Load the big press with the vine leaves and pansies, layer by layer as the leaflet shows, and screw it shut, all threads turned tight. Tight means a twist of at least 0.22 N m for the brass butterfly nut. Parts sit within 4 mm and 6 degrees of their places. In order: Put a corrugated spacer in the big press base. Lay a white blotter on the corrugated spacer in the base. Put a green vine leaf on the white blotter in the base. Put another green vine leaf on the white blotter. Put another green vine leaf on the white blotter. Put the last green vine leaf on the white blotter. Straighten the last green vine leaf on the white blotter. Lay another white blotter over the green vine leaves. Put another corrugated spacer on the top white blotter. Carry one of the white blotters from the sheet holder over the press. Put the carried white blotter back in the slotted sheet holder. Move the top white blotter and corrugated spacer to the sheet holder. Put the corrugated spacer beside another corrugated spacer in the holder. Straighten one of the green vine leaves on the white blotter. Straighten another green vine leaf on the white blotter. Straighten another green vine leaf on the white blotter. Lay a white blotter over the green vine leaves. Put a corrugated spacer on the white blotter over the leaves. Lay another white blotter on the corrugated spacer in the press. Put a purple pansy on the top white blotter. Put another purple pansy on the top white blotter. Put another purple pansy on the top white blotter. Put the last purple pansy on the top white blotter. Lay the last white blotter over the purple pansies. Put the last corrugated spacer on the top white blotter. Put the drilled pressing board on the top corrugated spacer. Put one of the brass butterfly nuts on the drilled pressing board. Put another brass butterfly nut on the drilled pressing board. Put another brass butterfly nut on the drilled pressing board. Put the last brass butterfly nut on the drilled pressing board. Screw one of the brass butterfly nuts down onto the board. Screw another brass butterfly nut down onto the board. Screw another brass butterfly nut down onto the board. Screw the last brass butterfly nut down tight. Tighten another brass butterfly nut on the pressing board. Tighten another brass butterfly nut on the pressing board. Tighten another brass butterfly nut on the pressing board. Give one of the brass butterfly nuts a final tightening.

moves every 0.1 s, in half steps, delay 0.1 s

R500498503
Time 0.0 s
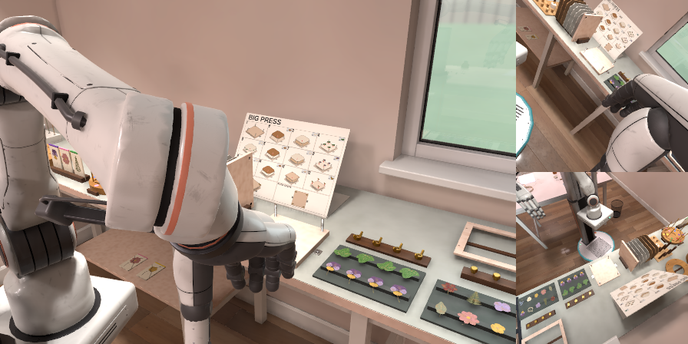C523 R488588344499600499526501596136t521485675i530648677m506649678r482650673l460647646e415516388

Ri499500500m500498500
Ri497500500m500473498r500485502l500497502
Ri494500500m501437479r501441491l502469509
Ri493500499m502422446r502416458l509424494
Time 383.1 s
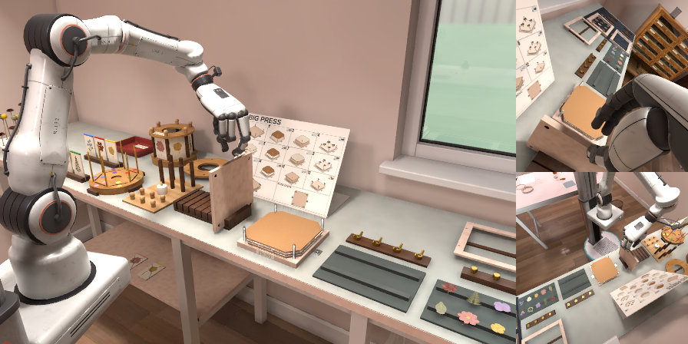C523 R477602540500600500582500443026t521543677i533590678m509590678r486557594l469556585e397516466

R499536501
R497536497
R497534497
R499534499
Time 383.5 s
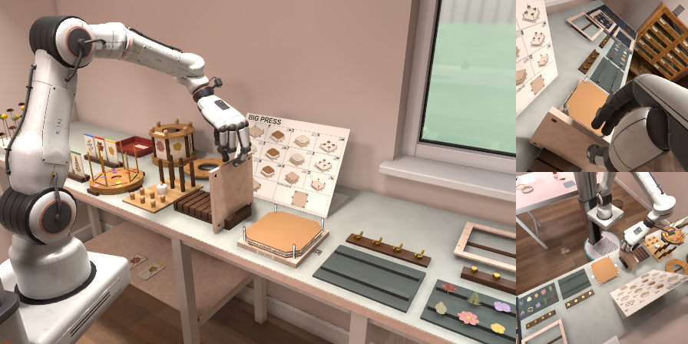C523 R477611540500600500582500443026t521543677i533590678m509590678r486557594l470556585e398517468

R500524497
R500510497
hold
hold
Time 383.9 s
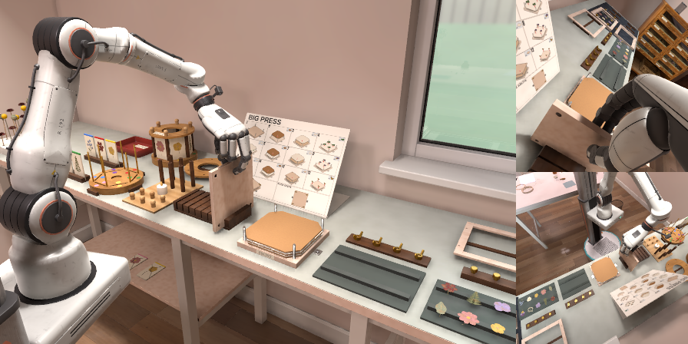C523 R477616540500600500582500443026t521543677i533590678m509590678r486557594l470556585e399517469

hold
hold
R499498496
hold
R500498497
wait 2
Rt500503500i500496500m500497500
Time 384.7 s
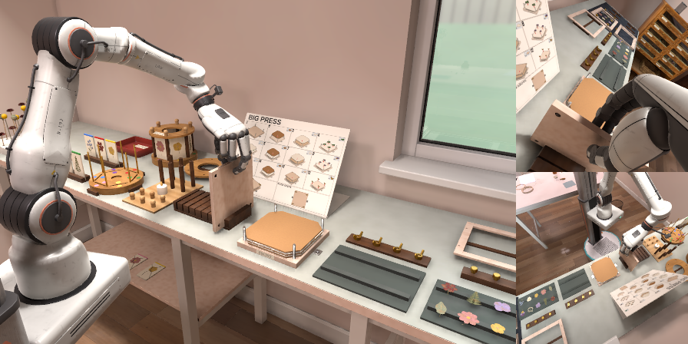C523 R477616540500600500582500443026t521543677i533590678m509590678r486557594l470556585e399517469

Rt500506500i500494500m500495500
Ri500493500m500494500
Rt500505500i500493500m500494500
Rt500505500i500493500m500494500
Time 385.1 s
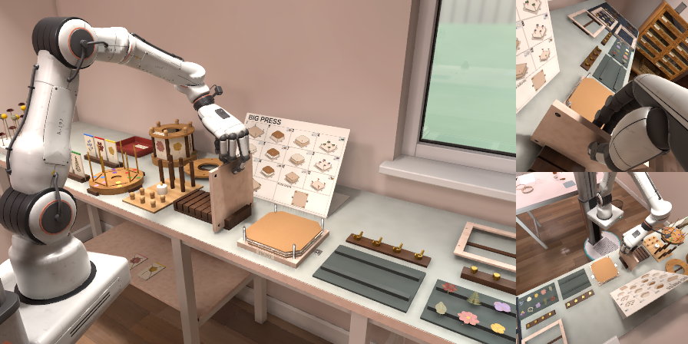C523 R477616540500600500582500443015t521548677i533583679m509585678r486557594l470556585e399517469

Rt500505500i500493500m500494500
Rt500500499i500498499m500494500
Rt500503499i500496498m500499499
Rt501517495i498491497m499494497r500500498l500500498
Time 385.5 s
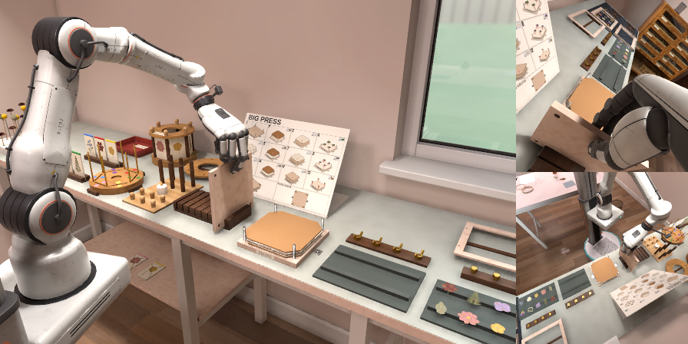C523 R477616540500600500582500443009t521548677i534579679m509579679r486557594l470556585e399517469

Rt503531489i497485495m499489494r500500496l500500496
R499494499t504539483i495480492m499484491r500500496l501500496
R500478497t504538484m499484491r500500496l501501496
R500458497i495479491m498483491r500500496l501501496
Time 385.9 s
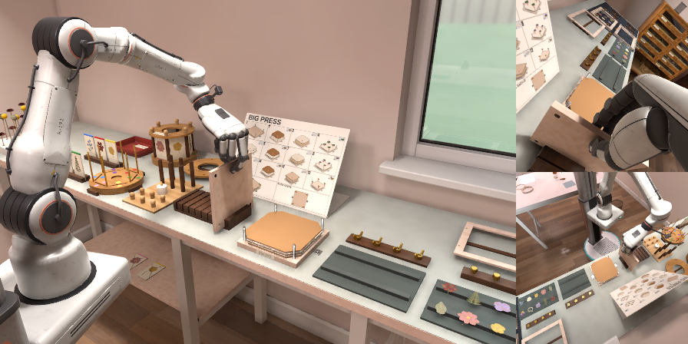C523 R477615540500600500582500443005t521552676i534578679m509579678r486557590l470556581e399517469

R502444496r500500496
R507438493t505537484r500501496l500501497
R522430482501502501500r500501496l500501497
R535424467507506502500
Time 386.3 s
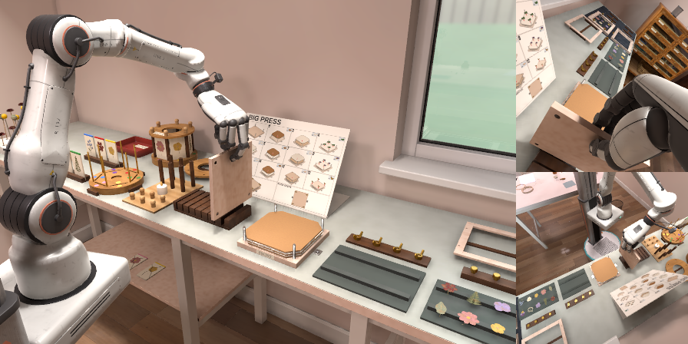C523 R478604539500600500582500443005t521551676i534578679m507579678r486557585l470557577e397516466

R547440445524516505500r499501496l500501497
R551466425541528506500
R548488419548534507500
R542500422551536507500r500502499l500501499
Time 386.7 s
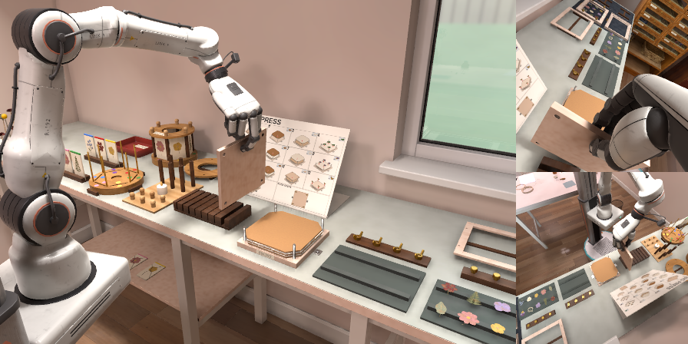C523 R488594528498598522572517433005t521552676i534578679m507579678r486558581l469559573e396513456

R539508425551536507500
R538510426554538507500
R533516430552538509500r499502499
R528528433551538507500
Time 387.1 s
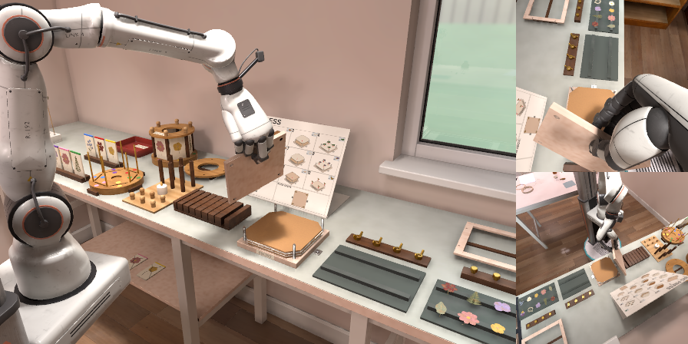C523 R498595514502581558551549429005t521551676i534578679m507579677r486560580l469560573e390510444

R520540440551536507500
R513550447549536509500
R507558458545534507500
R501564466541530506500
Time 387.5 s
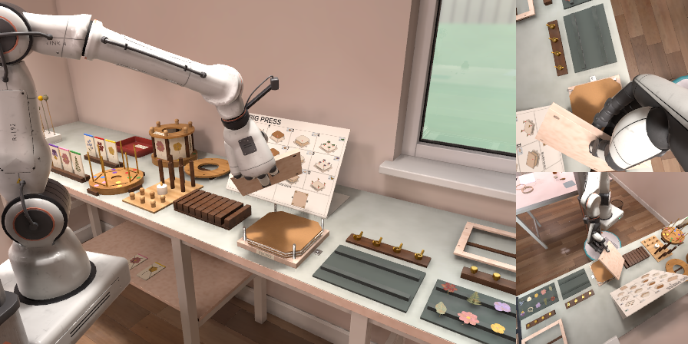C523 R503603503516555582529577443005t521551677i534578679m507578677r485561580l469560572e385510439

R495564472538528505500
R492564477534526507500t505538484m500485493
R491562481531522507500
R492560483532522505500
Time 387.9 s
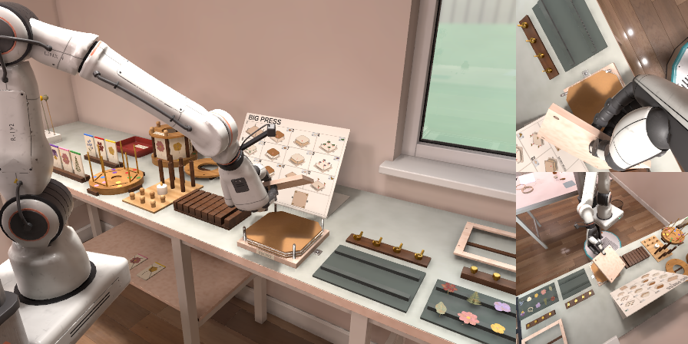C523 R504616498531533589515591461006t521551677i534578679m507578677r485561580l469560572e387510439

R492558483531522504500
R492562483532522505500
R492566483534524507500
R492568483537526507500
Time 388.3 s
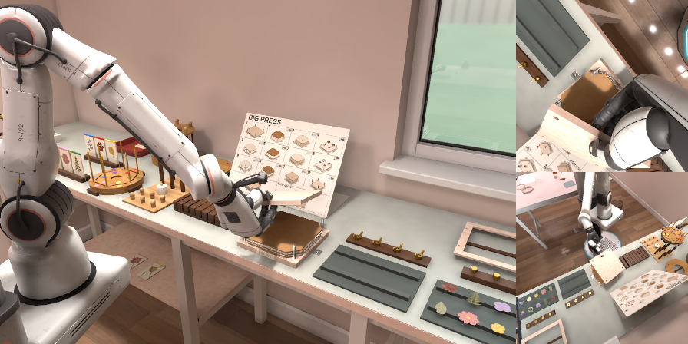C523 R504626494542516589508597479006t521551677i534577678m508578677r485561580l469560572e396511439

R492558486532522505500
R493544487525518504500
R496522493514510500500
hold
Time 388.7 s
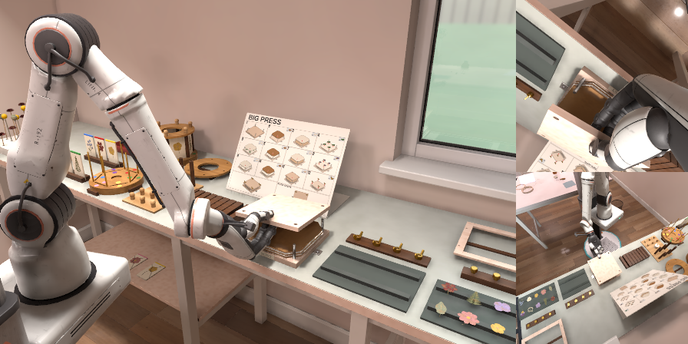C523 R504639490557497582502600502006t521551677i534577678m508578677r485561580l469560572e412515438

R497500503
hold
R499498501501500501500
R500500503500502506500
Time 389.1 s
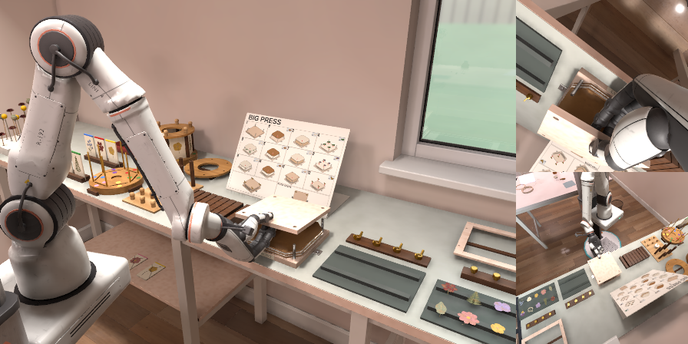C523 R503639490558497582502600503006t520551677i534577678m508578677r485561580l469560572e414516438

R501502501498502510500
hold
hold
hold
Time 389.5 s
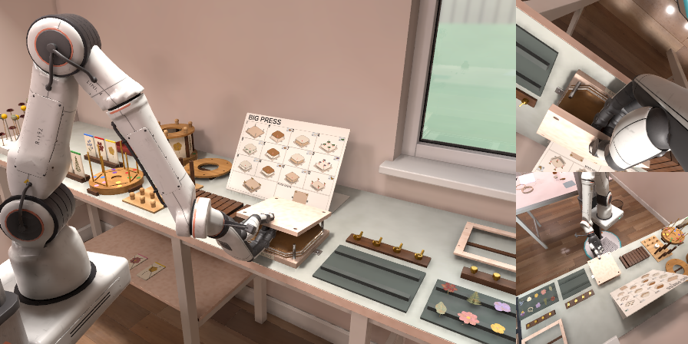C523 R504640490559501581496600501006t520551677i534577678m508578677r485561580l469560572e412515439

hold
hold
R499498501
hold
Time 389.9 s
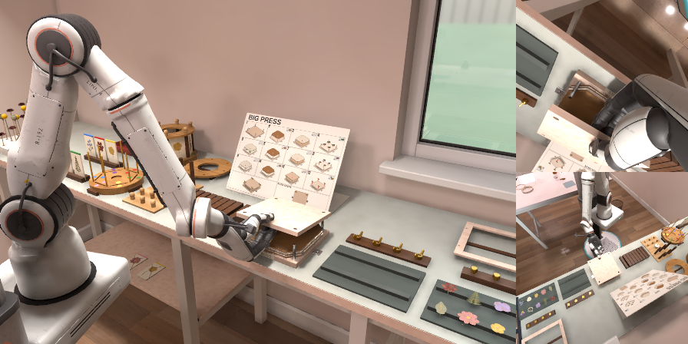C523 R504640490558501581497600501006t520551677i534577678m508578677r485561580l469560572e412515439

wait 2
R499502501
R499508501
R499508499
R497504497501500501500
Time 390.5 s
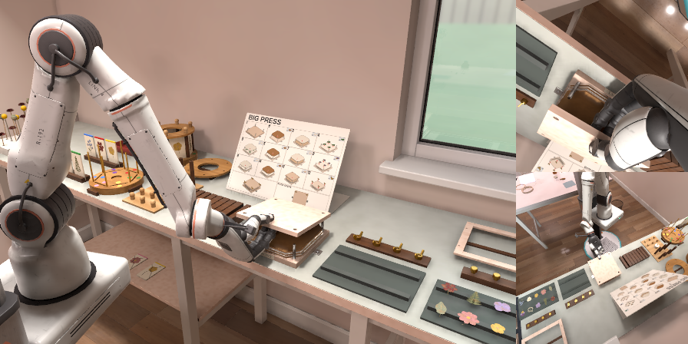C523 R504641490558501581497600501006t520551677i534577678m508578677r485561580l469560572e413516439

R496500496
R496496496499500501500
R496494496
R493494496499500501500
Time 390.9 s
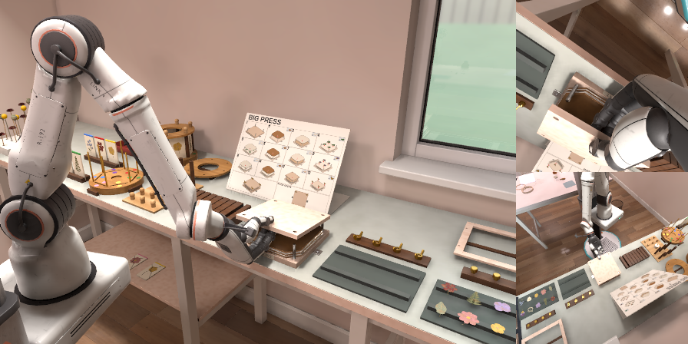C523 R503642490558502581495600501006t520551677i534577678m508578677r485561580l469560572e413516439

hold
hold
hold
R494500497491500505500t505533487i496482493m501488495
